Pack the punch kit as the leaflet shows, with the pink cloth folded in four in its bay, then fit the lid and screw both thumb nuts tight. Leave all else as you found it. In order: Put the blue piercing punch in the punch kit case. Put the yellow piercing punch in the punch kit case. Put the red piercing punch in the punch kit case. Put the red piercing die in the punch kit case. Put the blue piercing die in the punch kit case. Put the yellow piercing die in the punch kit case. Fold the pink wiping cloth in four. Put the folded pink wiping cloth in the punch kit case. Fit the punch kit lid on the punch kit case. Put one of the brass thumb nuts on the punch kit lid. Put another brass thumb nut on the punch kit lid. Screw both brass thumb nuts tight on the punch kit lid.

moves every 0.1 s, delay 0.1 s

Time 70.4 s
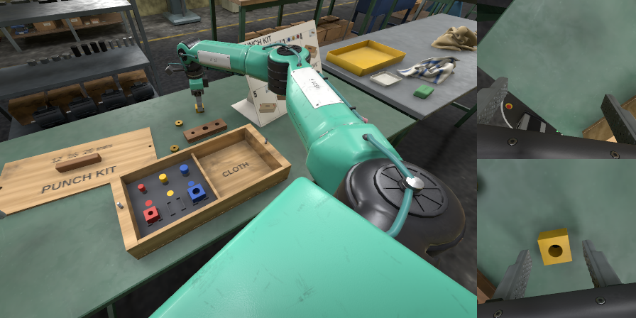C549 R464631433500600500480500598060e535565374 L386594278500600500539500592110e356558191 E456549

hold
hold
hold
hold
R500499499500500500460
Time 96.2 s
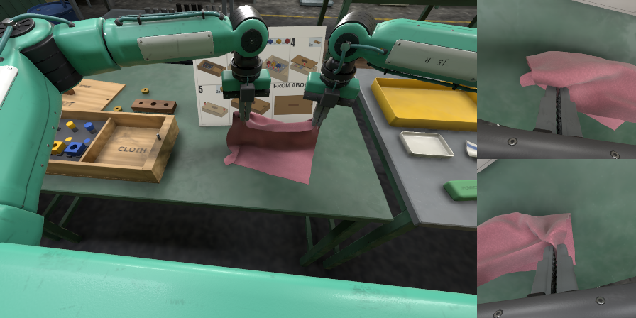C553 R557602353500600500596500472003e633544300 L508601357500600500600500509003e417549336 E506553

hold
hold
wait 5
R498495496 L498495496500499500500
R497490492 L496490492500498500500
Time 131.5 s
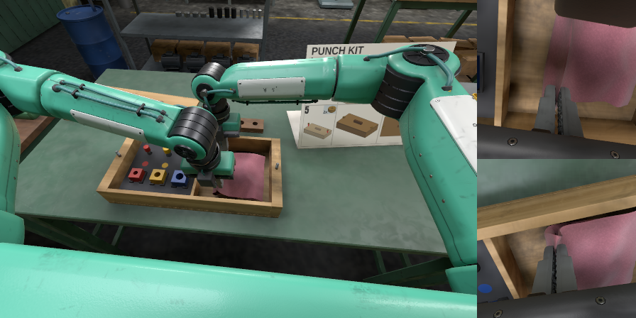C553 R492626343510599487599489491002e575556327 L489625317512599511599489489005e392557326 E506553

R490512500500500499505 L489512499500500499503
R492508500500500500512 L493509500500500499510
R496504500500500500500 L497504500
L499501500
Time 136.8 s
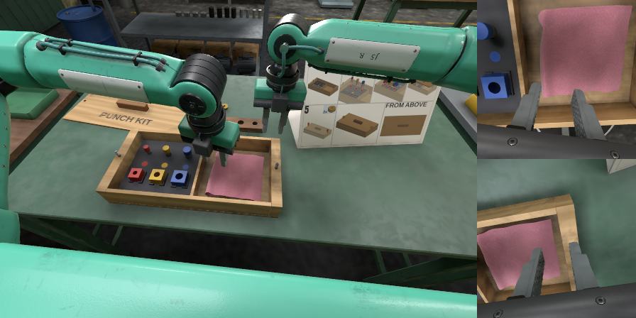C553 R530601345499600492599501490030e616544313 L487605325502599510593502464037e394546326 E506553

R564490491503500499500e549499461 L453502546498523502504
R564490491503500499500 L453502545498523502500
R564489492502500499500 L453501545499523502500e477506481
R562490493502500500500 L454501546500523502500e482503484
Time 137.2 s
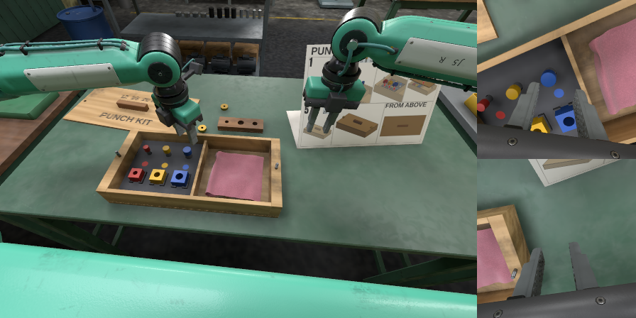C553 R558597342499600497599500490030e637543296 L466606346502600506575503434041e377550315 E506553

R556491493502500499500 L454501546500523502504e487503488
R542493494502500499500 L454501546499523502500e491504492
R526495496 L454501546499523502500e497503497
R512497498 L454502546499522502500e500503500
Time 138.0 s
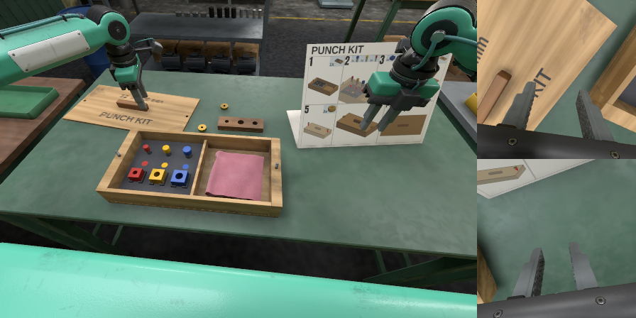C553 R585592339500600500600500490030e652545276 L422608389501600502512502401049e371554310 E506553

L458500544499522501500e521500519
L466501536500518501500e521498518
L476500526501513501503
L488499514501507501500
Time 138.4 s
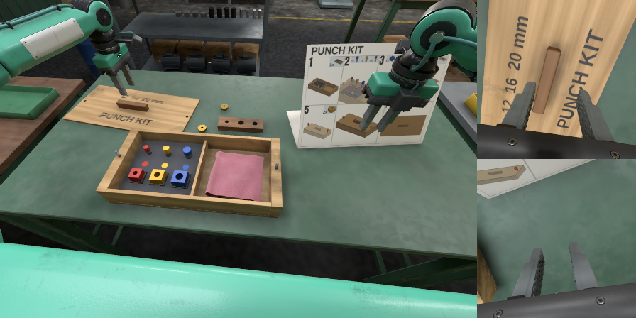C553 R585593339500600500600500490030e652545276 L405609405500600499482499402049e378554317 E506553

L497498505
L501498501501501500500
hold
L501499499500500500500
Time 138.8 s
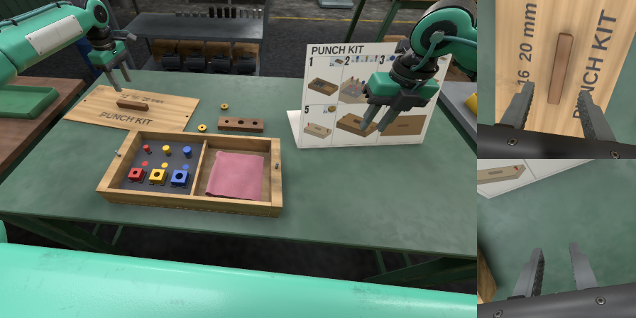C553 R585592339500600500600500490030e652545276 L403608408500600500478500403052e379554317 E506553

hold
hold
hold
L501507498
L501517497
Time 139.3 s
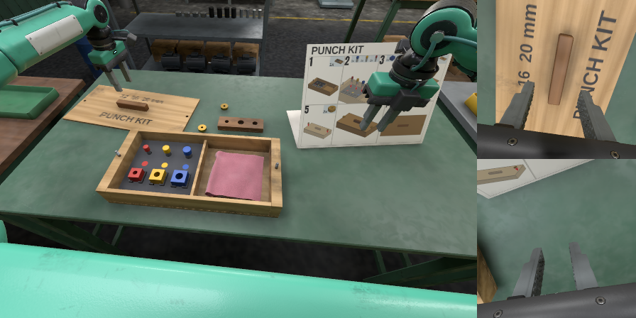C553 R585593339500600500600500490030e652545276 L403610408500600500478500403052e379555318 E506553

L501528496500499500500
L502533496
L502532496
L501527497
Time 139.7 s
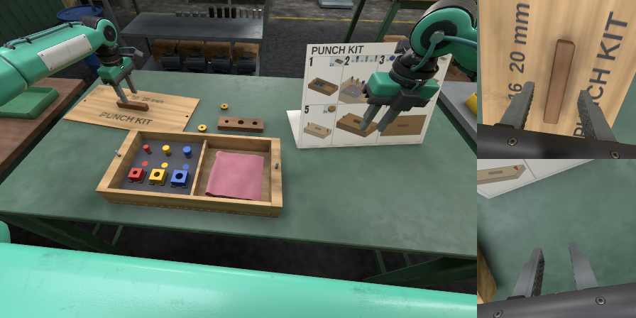C553 R585593339500600500600500490030e652545276 L404623407500600500479500402052e379561317 E506553

L500521498e504508503
L500515499e504505503
L500508499e503504501
Le503503502
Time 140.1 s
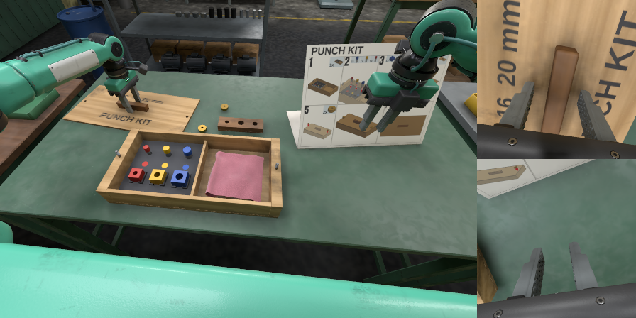C553 R585592339500600500600500490030e652545276 L404631407500600500479500402052e379563317 E506553

hold
hold
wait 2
L500499499500499500460
L500499499500499500460
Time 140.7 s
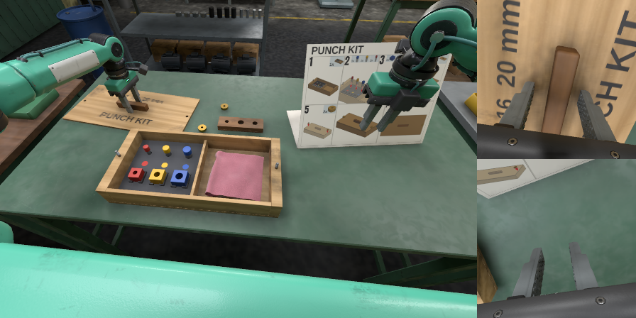C553 R585592339500600500600500490030e652545276 L404631407500600500479500402052e379563317 E506553

L500499499500500500460
hold
hold
hold
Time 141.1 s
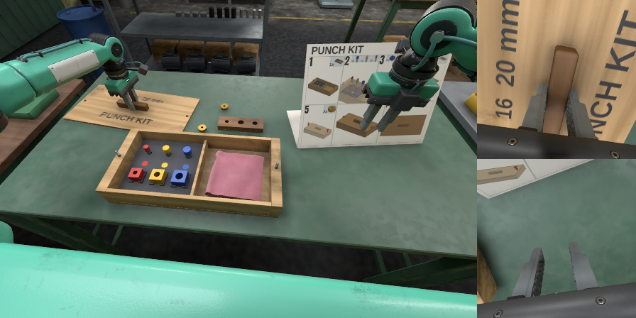C553 R585592339500600500600500490030e652545276 L404631407500600500479500402022e379563317 E506553

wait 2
L500494499
L500489499
L501479499
L501470498
L501461499
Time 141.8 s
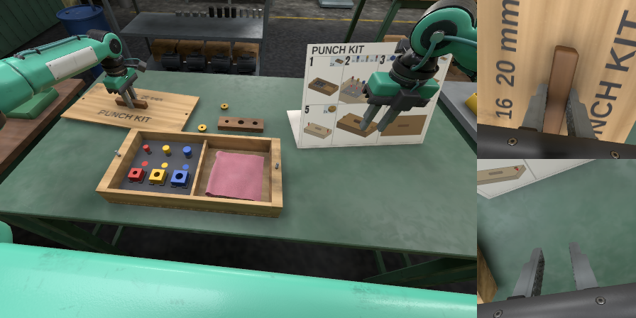C553 R585592338500600500600500490030e652545275 L404626406500600499479499402022e379561316 E506553

L501458499e502482500
L502459498
L504462495
L510469489
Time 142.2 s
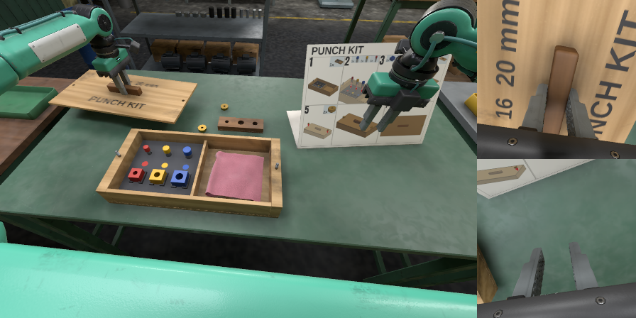C553 R585593339500600500600500490030e652545275 L404609406500600500479500402022e378554316 E506553

L516476482501499500500
L523486475
L529492469500499500500
L532497465499499500500e492497492
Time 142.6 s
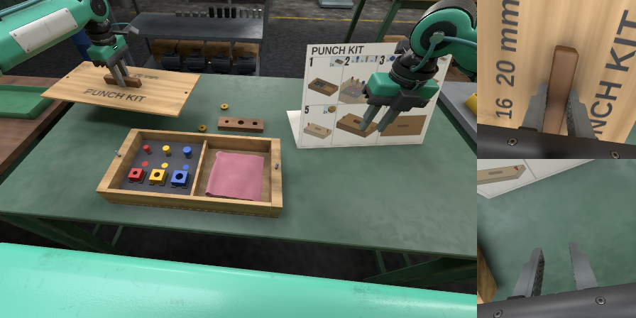C553 R585593339500600500600500490030e652545276 L412601398500600501481501402022e373552312 E506553

L534498464499499500500e494497494
L534499463e495499495
L534499463500499500500e496500496
L533499464e498500498
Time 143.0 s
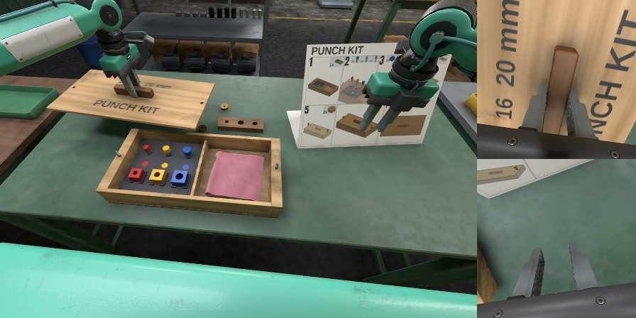C553 R585593339500600500600500490030e652545276 L425602384500600500483500402022e370551309 E506553

L534498464499499500500e501499501
L534498463e502499502
L534499463500499499500e503499503
L534499464500499499500e505499505
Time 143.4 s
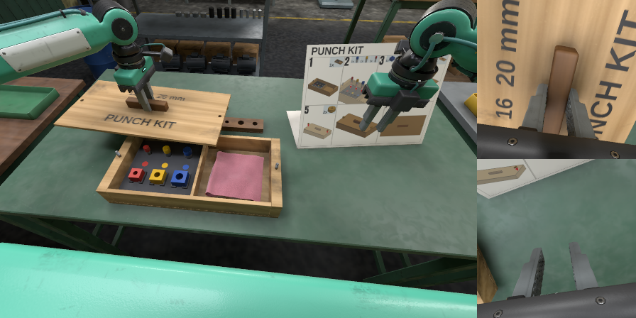C553 R585593339500600500600500490030e652545276 L441602367499600500485500401022e369551308 E506553

L535499464499499500500e509498509
L535499464499499500500e511499511
L535499463e513498512
L534499463500499500500e515495513
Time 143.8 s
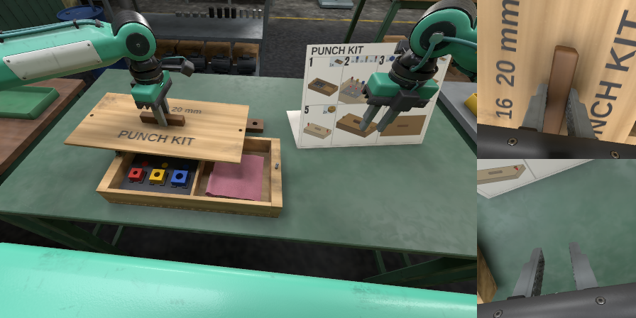C553 R585593339500600500600500490030e652545276 L454602354500600500488500401022e372550310 E506553

L533500464e518496515
L531500467e518497515
L527502471499500500500e519498515
L520504478500499500500
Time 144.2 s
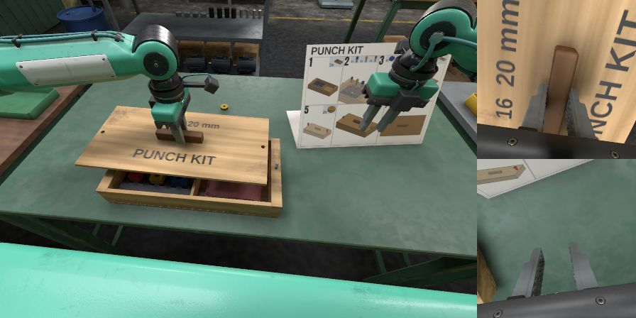C553 R585593339500600500600500490030e652545276 L470603337499600500489500401022e380548318 E506553

L513504485
L506504491
R499499499 L502503496
hold
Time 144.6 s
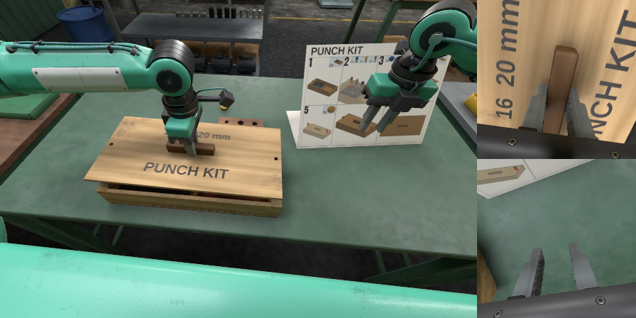C553 R584593339500600500600500490030e652545276 L475606332499600500490500400022e383549320 E506553

hold
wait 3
L499498500
hold
hold
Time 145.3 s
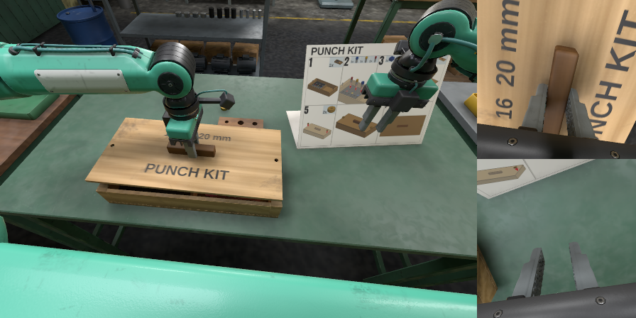C553 R584593339500600500600500490030e652545276 L475607332499600500490500400022e383549320 E506553

L499497499
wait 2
L502499497500499500500
L503500495
L502499496
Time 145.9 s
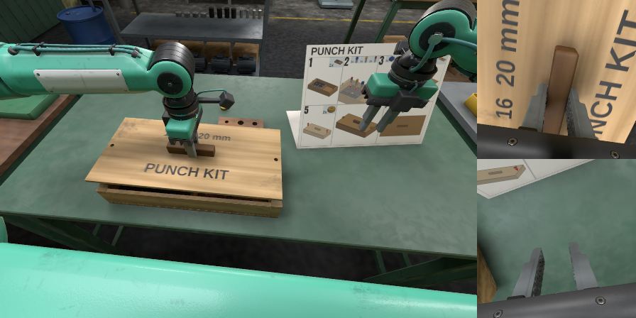C553 R584593339500600500600500490030e652545276 L475607332500600500491500400022e383549320 E506553

L501498498
hold
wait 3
L500499499
hold
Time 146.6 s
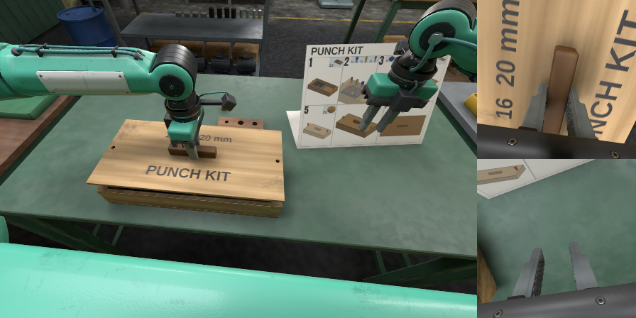C553 R584593339500600500600500490030e652545276 L476607331500600500491500400022e384549320 E506553

L500500499
L500501499
L500503499
L500503498
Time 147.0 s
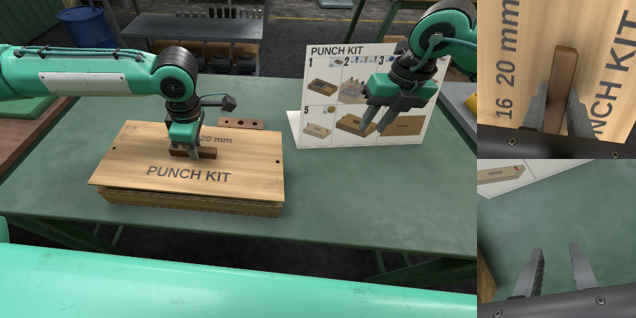C553 R584593339500600500600500490030e652545276 L476608331500600500491500400022e384550321 E506553

L500503498
L500503499
L499503499
L499503499
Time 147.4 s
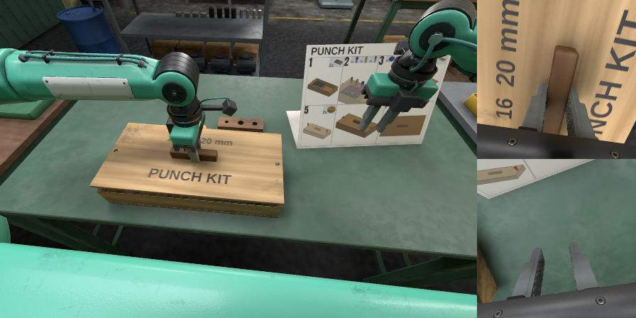C553 R584593339500600500600500490030e652545276 L476611331500600500491500400022e384551321 E506553

L499503499
L500503499
L500503499
L500502499
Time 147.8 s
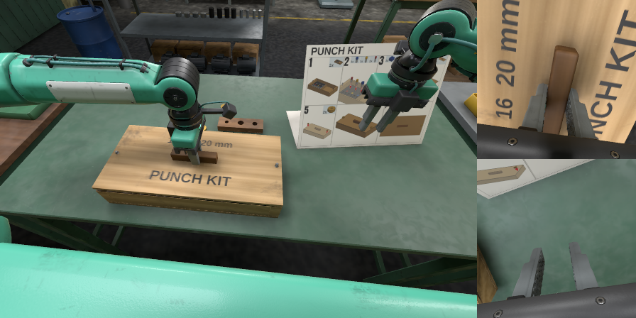C553 R584593339500600500600500490030e652545276 L476613331500600500491500400022e384553321 E506553

L499502499
hold
hold
L499498499
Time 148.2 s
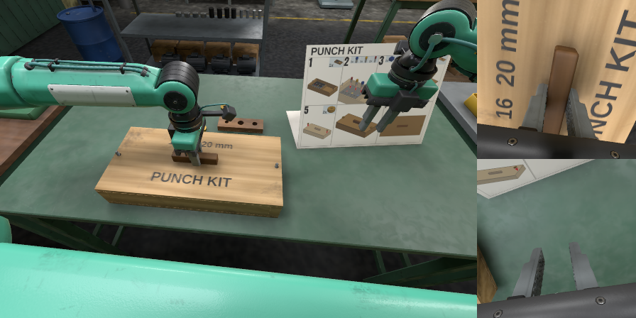C553 R584593339500600500600500490030e652545276 L476614331501600500491501400022e383553321 E506553

hold
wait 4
L499499499500500500520
hold
hold
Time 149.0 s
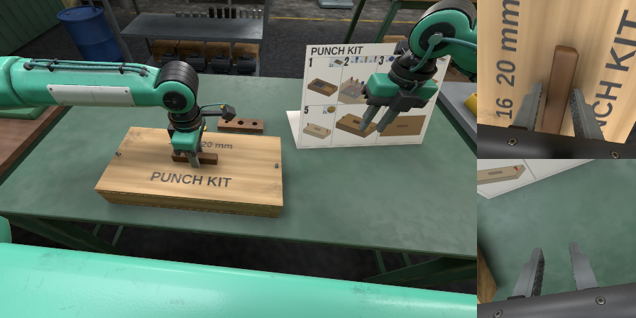C553 R584593339500600500600500490030e652545276 L476614331501600501491501400042e383553320 E506553

hold
hold
hold
L500493499
L500486500500498500503
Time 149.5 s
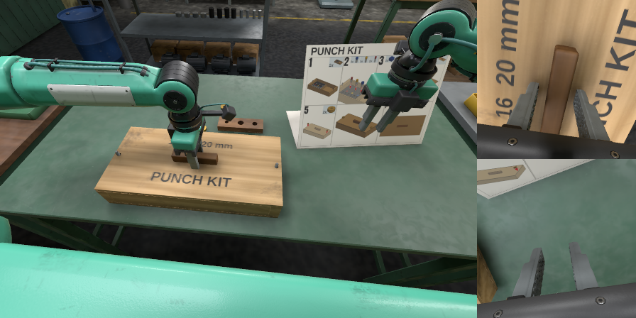C553 R584593339500600500600500490030e652545276 L476613331500600500491500400042e383553321 E506553

L501480509500491500500
L503478520500482500500
L507485537500469501500
L510497550500457501503e521496513
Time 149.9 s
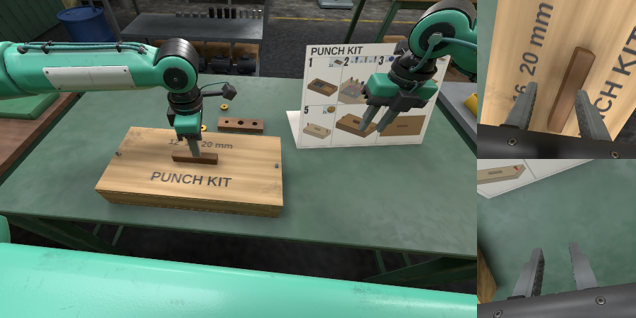C553 R584593339500600500600500490030e652545276 L477606338500600500511500401045e385550321 E506553

L511506558500450500500e523500514
L510511561501447500500e525505515
L510514561501446500500e529506516
L511515560501446500503e534506517
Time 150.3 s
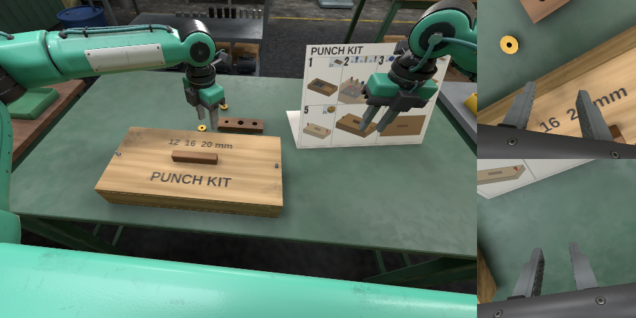C553 R584593339500600500600500490030e652545276 L482609367500600499583499444048e397550329 E506553

L511515561501446501500e538508517
L511515562501446501500e541511516
L511516560501447500500e546512516
L510515557502450500500e547511513
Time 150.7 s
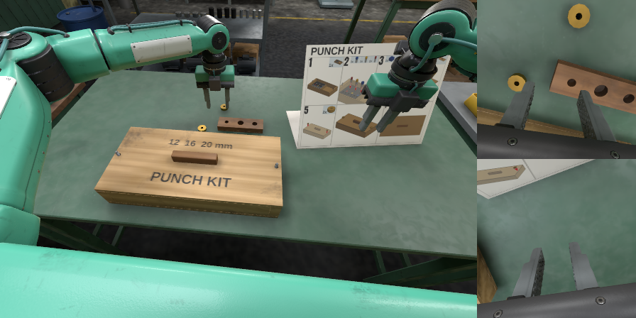C553 R584593339500600500600500490030e652545276 L487616394500600498598500522051e415554336 E506553

L508511546502459501500
L505507532502471501500
L502503517502484500500
L500501506501494500500
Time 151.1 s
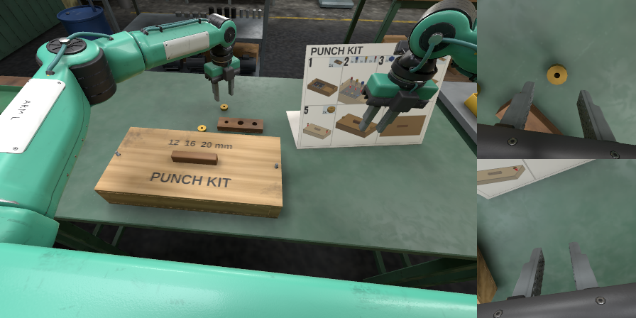C553 R584593339500600500600500490030e652545275 L490620409500600499577500563051e429557338 E506553

hold
hold
hold
L498504499501503499500
L497509498501506499500
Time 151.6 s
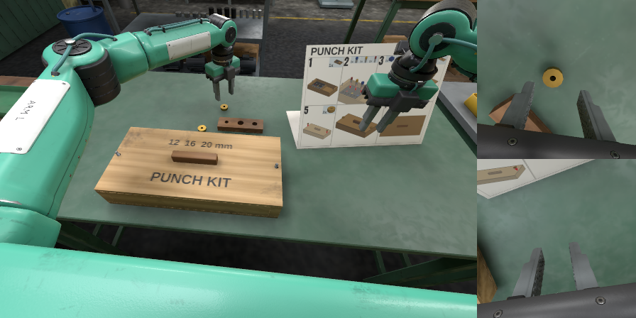C553 R584593339500600500600500490030e652545276 L490620409500600499577500564051e429557339 E506553

L496515497500509500500
L497518497500511500500
L498520497501507500500
L498519498501503500500
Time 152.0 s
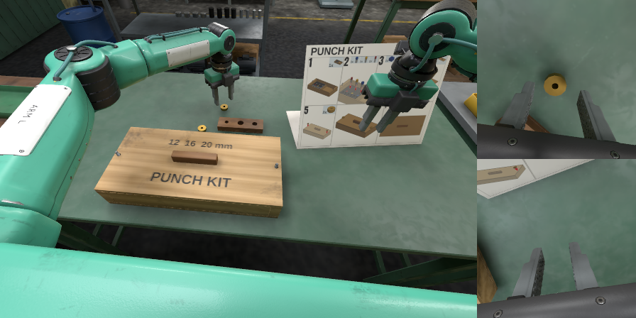C553 R584593339500600500600500490030e652545276 L489626409500600500584500554051e428561338 E506553

L499514499
L500509499
L500504499e506500501
L499500499e503499500
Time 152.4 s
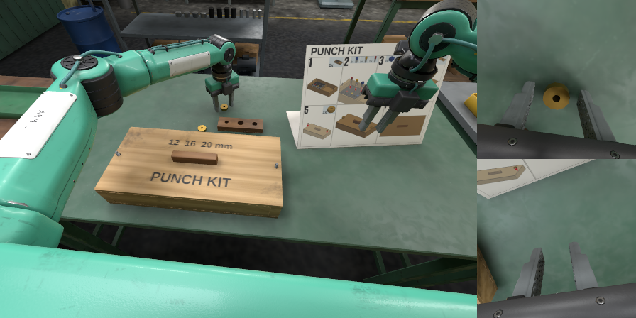C553 R584593339500600500600500490030e652545276 L489634408500600500586500552051e428564338 E506553

Le504501501
hold
L499499499
hold
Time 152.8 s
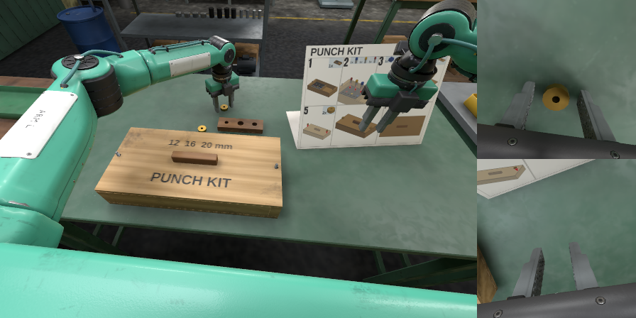C553 R584594339500600500600500490030e652546276 L489634408500600501586499552051e428565338 E506553

hold
L499498499500500500460
L499499499500500500460
L499499499500500500460
hold
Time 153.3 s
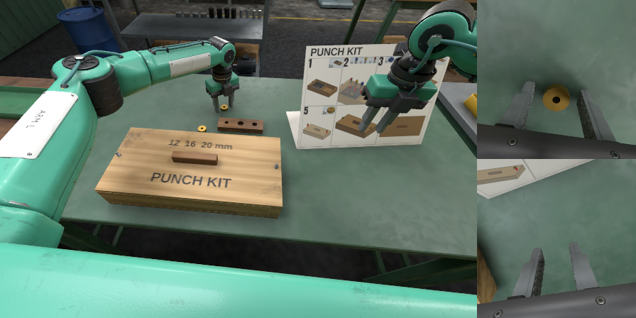C553 R584594339500600500600500490030e652546276 L489634408500600501586500552041e428565338 E506553

L499499499500500499460
hold
L499499499500500500500
hold
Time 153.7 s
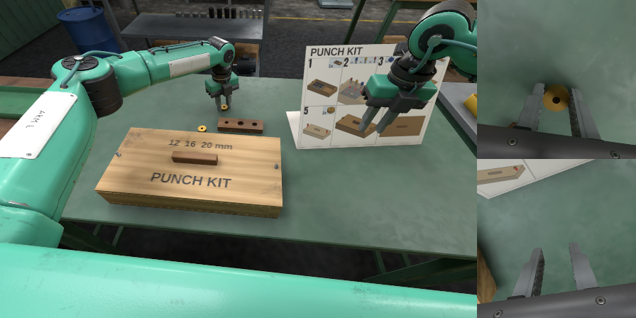C553 R584594339500600500600500490030e652546276 L489634408501600500586499552029e428565338 E506553

hold
hold
hold
L499493498
R498499500500499500503 L497486497500499500500
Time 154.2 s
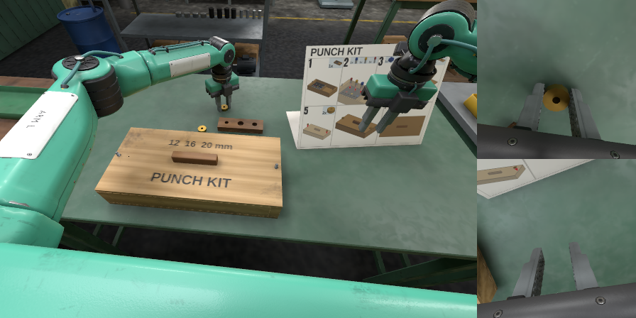C553 R584594339500600500600500490030e652546276 L489634408500600500586500552029e428565338 E506553

R490500502500493500500 L490479491500495500500
R479502505500485500500 L482475482500491500500
R463505512500472500500 L471475472500486500500e459483491
R449508517501461500505 L463477463499481500500e449484485
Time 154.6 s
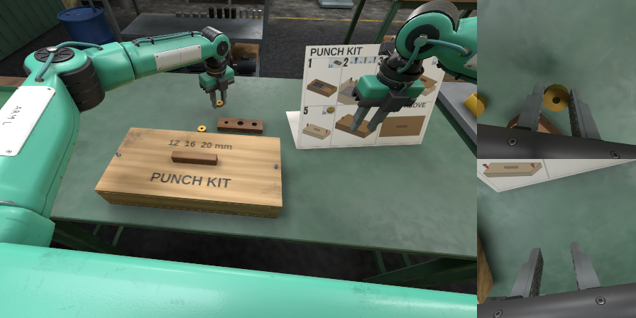C553 R575595342500600499599500515033e647545284 L482623401500600501578499563029e415558336 E506553

R442510520501456500500 L458479459499478500500e444486479
R439510521500453501500 L457479457499477500500e446488476
R439510520500452501500 L457481456499478500500e449489473
R439511521501452501505 L457481456499478500500e450490469
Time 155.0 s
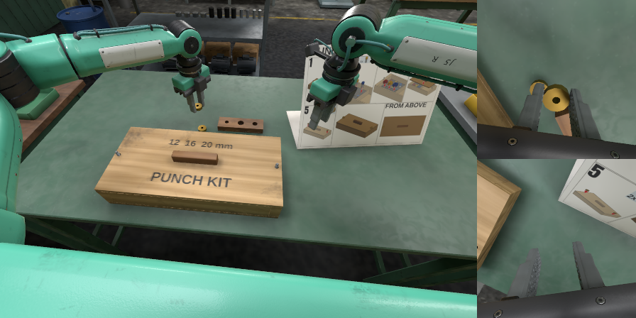C553 R553599350500600499572501569038e634546299 L466616385500600501556499583029e397553328 E506553

R439512521501452501500 L457484456499477500500e455493468
R439513521501452501500 L456487456499477500500
R440514521501452501500 L456491455499477500500
R441516520501452501505 L456494454499477501500
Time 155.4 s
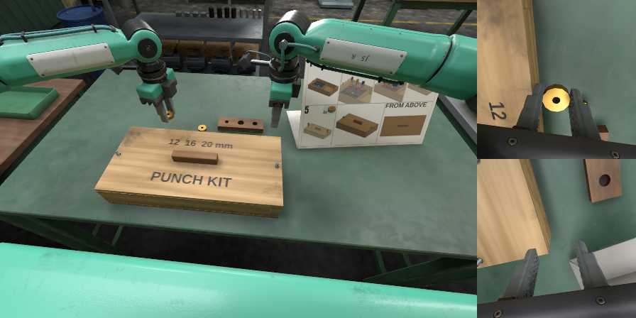C553 R523605361501600499498501600043e605551319 L445609364501600501521499598029e370549308 E506553

R441516521501451502500 L456496454499477501500
R441516521501451502503 L456496454499477500500
R441517521501452501500 L458495456499478500500e468504449
R442517521501453501500 L462495460499481501500
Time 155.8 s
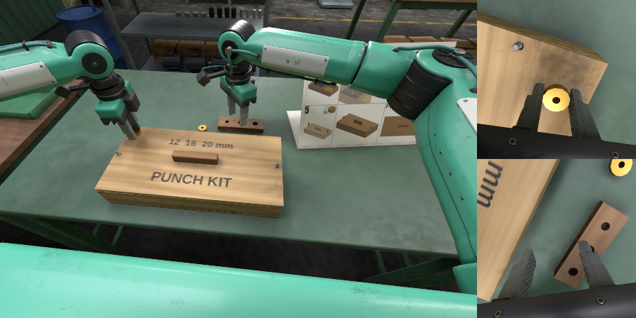C553 R497613371501600499431501573051e578557326 L426608345500600501488499599029e354552286 E506553

R445517521501454501500 L472496470499486501500
R449516519502457501500 L483498481500490500500
R462512515502467501500 L492498491
R477507509501479501500
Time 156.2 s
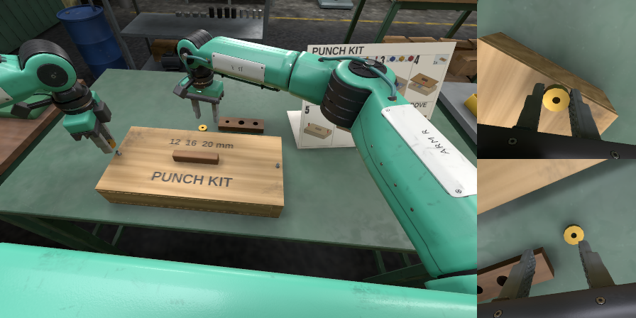C553 R475620379501600499402501519051e552561326 L418607336500600500472500596029e349554274 E506553

R491503505501490501500
R498500501 L502499499
hold
hold
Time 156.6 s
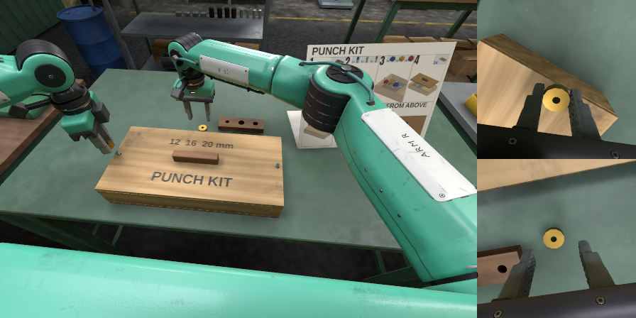C553 R472621380500600500400500510051e548562325 L418607336500600500472500596029e348554274 E506553

hold
hold
R503498500 L502498499
hold
hold
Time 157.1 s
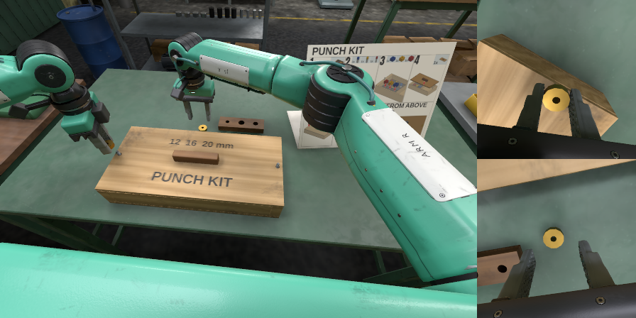C553 R473620380500600500401500510051e548562326 L418607336500600500472500596029e349554274 E506553

R501499499
L501499499
hold
R501501499500501500500
R502505499500504500500
R503511499500506500500
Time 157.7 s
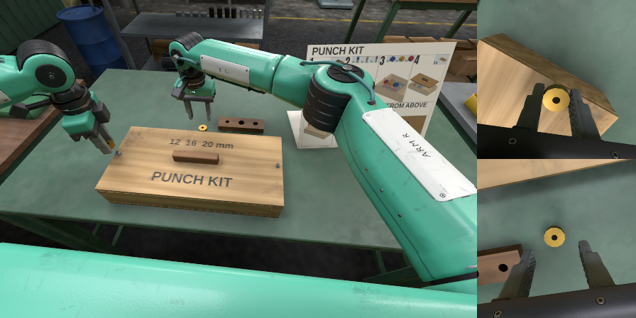C553 R473621380500600500401500512051e548563326 L418607336500600500472500596029e349554274 E506553

R503517499500508500500
R502520498500507500500
R501520498500504500500
R501516499
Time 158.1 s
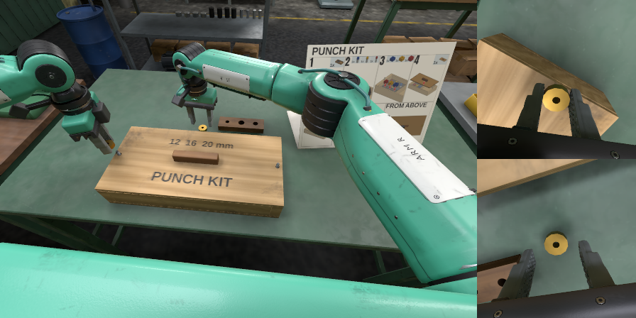C553 R473629380500600500402500521051e548567325 L418607336500600500472500596029e349554274 E506553

R501512499
R501506499
hold
hold
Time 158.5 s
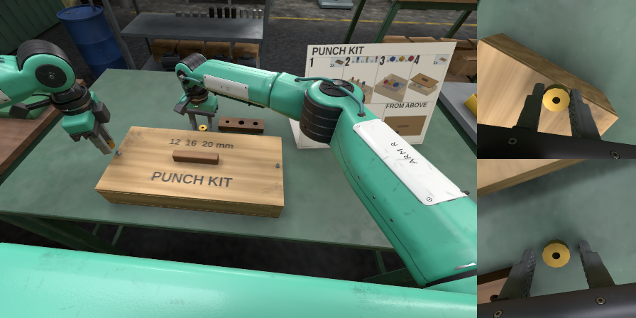C553 R473634380500600499402500522051e547569325 L418607336500600500472500596029e349554274 E506553

hold
hold
hold
R501499498
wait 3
